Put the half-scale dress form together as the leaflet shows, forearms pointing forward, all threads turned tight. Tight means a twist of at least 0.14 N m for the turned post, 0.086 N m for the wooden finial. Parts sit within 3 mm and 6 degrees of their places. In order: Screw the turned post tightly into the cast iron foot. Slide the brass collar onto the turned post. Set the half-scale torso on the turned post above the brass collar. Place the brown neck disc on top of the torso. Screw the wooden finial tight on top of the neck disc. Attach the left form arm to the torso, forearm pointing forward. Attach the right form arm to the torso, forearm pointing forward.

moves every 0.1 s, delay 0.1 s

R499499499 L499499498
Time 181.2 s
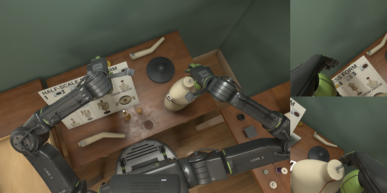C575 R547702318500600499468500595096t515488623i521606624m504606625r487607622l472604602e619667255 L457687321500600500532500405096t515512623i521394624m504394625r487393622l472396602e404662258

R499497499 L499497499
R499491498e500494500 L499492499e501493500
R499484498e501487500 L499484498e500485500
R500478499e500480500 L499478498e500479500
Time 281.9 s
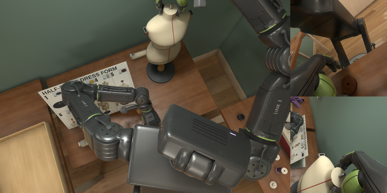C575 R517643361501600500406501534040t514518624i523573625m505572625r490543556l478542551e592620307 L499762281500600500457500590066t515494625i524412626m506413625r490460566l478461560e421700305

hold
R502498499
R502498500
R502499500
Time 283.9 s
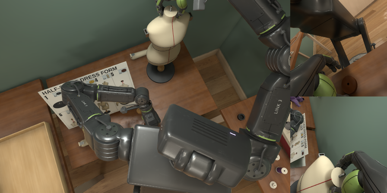C575 R518647362501600500406501534040t515518624i523574625m506572625r490543556l478542551e593621307 L499762281500600500457500590066t515494625i524412626m506413625r490460566l478461560e421700305

R501499499
R501501500499501500500
R500504501
R500508500
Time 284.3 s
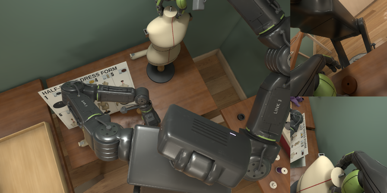C575 R518648363500600499406501534040t515518624i523574626m507572625r490543556l478542551e593621307 L499762281500600500457500590066t515494625i524412626m506413625r490460566l478461560e421700305

R501512499
R502513498
R501512498
R501510498
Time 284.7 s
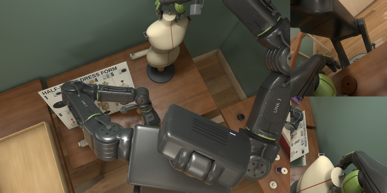C575 R517654363500600499406501534040t515518624i523574626m507572626r490543556l478542551e594624308 L499763281500600500457500590066t515494625i524412626m506413625r490460566l478461560e421700305

R501507498
R501504498
hold
hold
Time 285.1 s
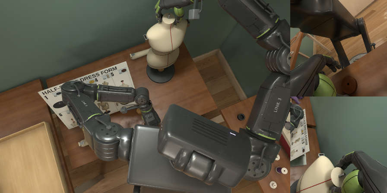C575 R517658363500600499406501535040t515518624i523574626m507572626r490543556l478542551e596626309 L499762281500600500457500590066t515494625i524412626m506413625r490460566l478461560e421700305

R501499498t502522495i499488497m500489496
R501498498t501508499i500496499m500496499
Rt500499500i500501500m500501500
R501497499 L501500499
R501491499t500498500i499503500m500503500 L501506499
R501485498t500495500i500506500m500507500r500499501l500500501 L501513500
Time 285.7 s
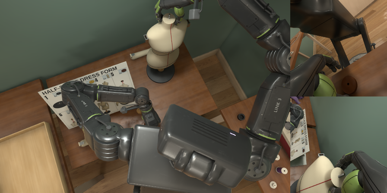C575 R518657363500600499406501535044t515515625i523575626m507574626r490543556l478542551e596626309 L500763281500600500457500590066t515494625i524412626m506413625r490460566l478461560e421700305

R502479499499500501500t500490500i500511500m500512500r500498503l501498503e491491498 L501518500
R505475503498502502500t500502500i501500500m500499500r500497510l501497508 L501520499t500495500i500504500m500505500
R511477510495505505500t500510499i500494499m500493499r500498508 L501517499
R518485516491509509500t500506500i500496500m500495500r500500506 L501512499t500495500m500505500
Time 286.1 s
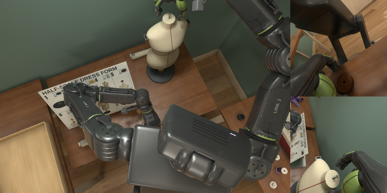C575 R518649364499600497407500536058t515509625i523583626m507582626r490541560l478540555e593623308 L500770281500600500457500590064t515493625i524413626m506414625r490460566l478461560e422703303

R530495524486513513500t500501500m500499500r500500502 Lt500496500i500504500m500505500
R539504528483517517500t500504500i500498500m500498500r501500500 L501501499t500496500i500504500m500505500
R545513526481519519500t500502500m500499500 Lt500496500i500504500m500505500
R547518521480520520500t500504499m500497499 Lt500496500i500505500m500505500
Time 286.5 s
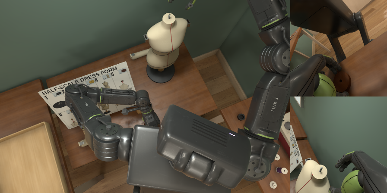C575 R528646374478596480416492553045t515517624i523578626m507576626r490540566l478539559e594629311 L500774281500600500457500590052t515487625i524418626m506421625r490460566l478461560e423704303

R546523512480520520500t500499500m500501500 Lt500496500i500505500m501505500
R541528504480520520500t500499500m500501500r499500501 Lt500496500i500505500m501505500
R529533496481518519500 L500499499t500501500i500506500m501500500
R518535491483517518500e543544482 Lt500497500i500502500m500501500
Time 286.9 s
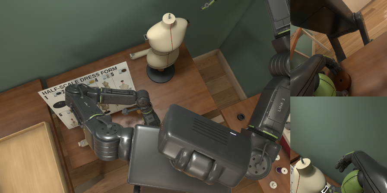C575 R546655380444575465439491579042t515519624i523575625m507575625r490540566l479539559e611643310 L500774281500600500457500590044t515484625i524424626m507426625r490460566l478461560e423704303

R506530489486515514500 Lt501492499i500502499m499503499r500500498l501500499e501498503
R498523489489511511500 Lt501486498i500504499m499505499r500500497l501500497
R495511492494506506500 Li499505499r500500497
R497504497 Lt501487498i499507499m500507498r500500497l501500497
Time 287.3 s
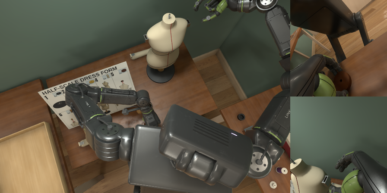C575 R550668377422551465459499591042t515518624i523575625m507575625r490540566l479539559e627658302 L500774281499600500457500590043t515483624i524424625m506426625r490460564l479461558e423703303

R499499499 Lt501488498r500500497
Lr500500497l500500498
Lr500500497l500500498
hold
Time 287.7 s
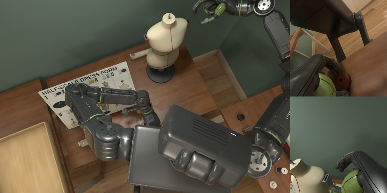C575 R549669376420550466461500592042t515518624i523575625m507575625r490540566l479539559e628659302 L500774281500600500457500590042t515483624i524425625m506426625r490460561l479461555e423703303

Lr500499497l500499498
R498499499 L500499500
hold
Lr500499499l500499498
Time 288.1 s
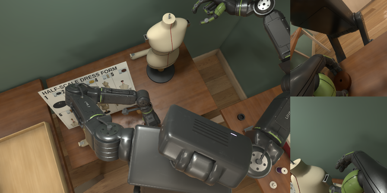C575 R549669376420550466460500592042t515518624i523575625m507575625r490540566l479539559e628659302 L500774281500600500457500590042t515483624i524425625m506427625r490459557l478460553e423703303

hold
hold
L501494500t500488498r499499499l500499500
L503486502500499500500
L507477510500495500500
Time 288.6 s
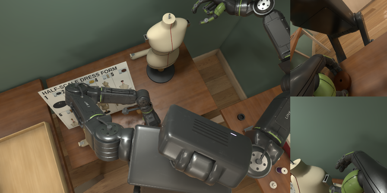C575 R549669376420550466461500592042t515518624i523575625m507575625r490540566l479539559e627659302 L500772282500600500457500590042t515483624i524425625m506427625r490458556l478458551e423703304

L512469517499491500500
L518461526499487500500
L522455532500483500500
L522450534500481500500
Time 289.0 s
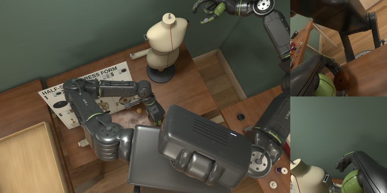C575 R549669376420550466461500592042t515518624i523575625m507575625r490540566l479539559e627659302 L506757291500600499443501582042t514483624i524425625m506427625r490458556l478458551e423699307

L521448534500480500500
R500498498 L519446533500479500500e505475516
L518444532500480500500
L517443531500482500500
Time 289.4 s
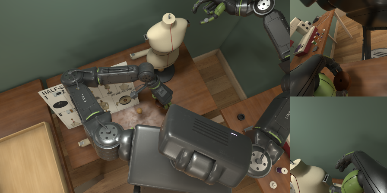C575 R549669376420550466461500592042t515518624i523575625m507575625r490540566l479539559e628659302 L515735307500600499421500561042t514483624i524425625m506427625r490458556l478458551e425690314

L515443529500483500500
L514441528500483500500
L513441527500485500500
L511441527501487500500e512467513
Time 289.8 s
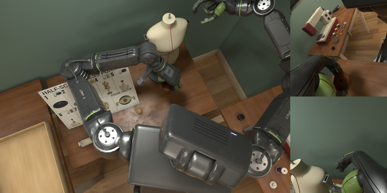C575 R549669376420550466461500592042t515518624i523575625m507575625r490540566l479539559e628659302 L522709320500600499408500539042t514483624i524425625m506427625r490458556l478458551e429678321

L509440527501488500500e512465511
L507440527500489500500e515467510
L506440527500490500500e516467508
L503441528500492500500
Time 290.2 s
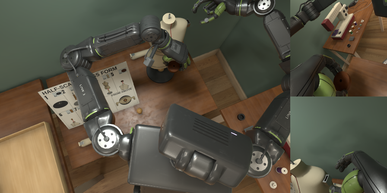C575 R549669376420550466461500592042t515518624i523575625m507575625r490540566l479539559e628659302 L525683333500600499402500522042t514483624i524425625m506427625r490458556l478458551e434664326

L500440530501493500500
L496444532501493500500
L493446534500494500500
L488454536500495500500
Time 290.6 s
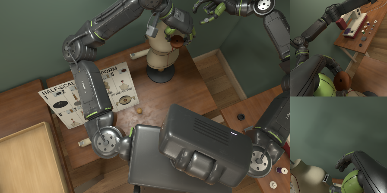C575 R549669376420550466461500592042t515518624i523575625m507575625r490540566l479539559e628659302 L525658347500600500401500511042t514483624i524425625m506427625r490458556l478458551e442650328

L485463537501496500500
L484475533501497500500
L486485526501497500500t502488498m500506499r500499500e509486498
L492494514
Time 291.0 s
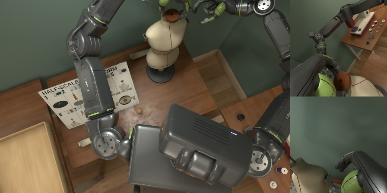C575 R549669376420550466461500592042t515518624i523575625m507575625r490540566l479539559e628659302 L519644362501600500400501505042t514483624i524425625m506427625r490458556l478458551e449640328

L496498503
L499499498500500501500
hold
hold
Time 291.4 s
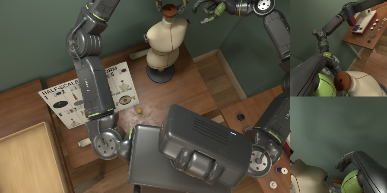C575 R549669376420550466461500592042t515518624i523575625m507575625r490540566l479539559e628659302 L517643364500600500400500504042t515483624i524425625m506427625r490457556l478458551e450638327

L500501499501500499500
L500502499502500499500
L500503499
L500504498502500499500
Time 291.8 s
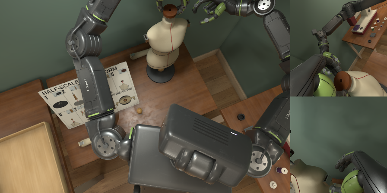C575 R549669376420550466461500592042t515518624i523575625m507575625r490540566l479539559e628659302 L517644365501600502400501504042t515483624i524425625m506427625r490457556l478458551e449638327

L500505498
L500505498
L500506498
L500508499
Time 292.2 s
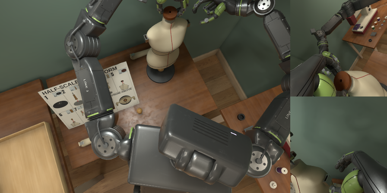C575 R549669376420550466461500592042t515518624i523575625m507575625r490540566l479539559e628659302 L518646364501600503400501504042t515483624i524425625m506427625r490457556l478458551e447640328

L499510499
L499510499
L499508498
L500505498t500488498m500506498
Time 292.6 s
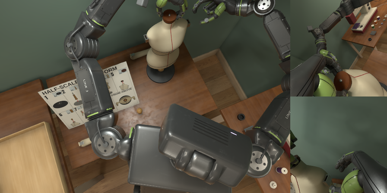C575 R549669376420550466461500592042t515518624i523575625m507575625r490540566l479539559e628659302 L518651365501600503400501504042t515483624i524425625m506427625r490457556l478458551e446643328

hold
hold
Lt500491499i499505499m500504499
L499499499t500497500i500502500m500502500
Lt500501500i500499500m500499500
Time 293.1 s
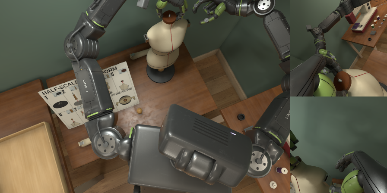C575 R549669376420550466461500592042t515518624i523575625m507575625r490540566l479539559e628659302 L518652365501600503400501504043t515484624i523425625m507427625r490457556l478458551e445644328

L500498499
L500492497t500502500i500497500m500497500
L500486493501501500500t500501500i500499500m500499500
L502484483500504500500i500499500m500499500
L505487472500507500500t500499500m500498500r500501502l501502502
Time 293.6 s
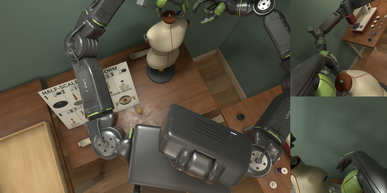C575 R549669376420550466461500592042t515518624i523575625m507575625r490540566l479539559e628659302 L518649364501600503400501505047t515486624i524422625m507424625r490457556l478458551e446642328

L506498459500511500500r501503504l500501503e496501500
L505511449500514500500r500502506l501502505e488510499
L502526446499515500500r500501503l500501503e486519500
L497537448499515501500r500500502e483525499
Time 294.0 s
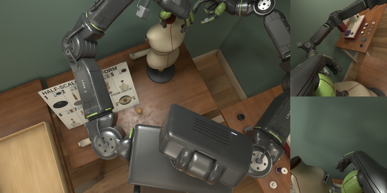C575 R549669376420550466461500592042t515518624i523575625m507575625r490540566l479539559e628659302 L521648347502600503402501520047t515485624i524422625m507422625r490460560l478460554e443643327

L492546454499515500500r500500502l500500502
L488551460499514500500
L485556466499513500500r500500502
L482558471499512500500r500500502l501500502
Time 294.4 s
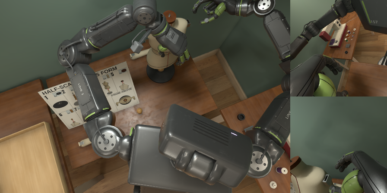C575 R549669376420550466461500592042t515518624i523575625m507575625r490540566l479539559e628659302 L519668327501600503409500541047t515485624i524422625m507422625r490460563l478460557e435656326

L479559476499510501500r500500502e473533484
L478560480499509501500
L477561482499507500500l500501501
L476561484499504500500
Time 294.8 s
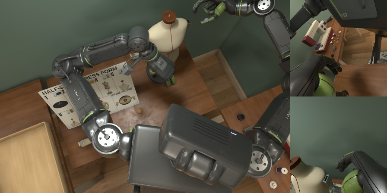C575 R549669376420550466461500592042t515518624i523575625m507575625r490540566l479539559e628659302 L510694316501600501417500555047t515485624i524422625m507422625r490460566l479460559e424671319

L476561484
L476560484500499500500
L476561484500496500500e474513466
L477560484500494500500e476508467
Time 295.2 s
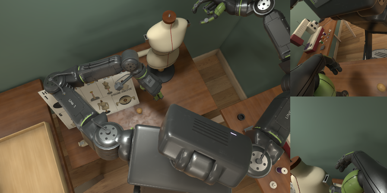C575 R549669376420550466461500592042t515518624i523575625m507575625r490540566l479539559e628659302 L500721309501600500418500558047t515485624i524422625m507422625r490460566l478461560e412683305

L478558484501493500500
L480555485501493500500
L484545488500494500500
L488534491500496500500
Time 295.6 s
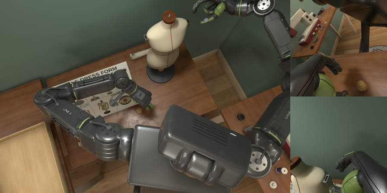C575 R549669376420550466461500592042t515518624i523575625m507575625r490540566l479539559e628659302 L490747302500600500413500550047t515485624i524422625m507422625r490460566l478461560e403686291

L494518495
L499505498
hold
hold
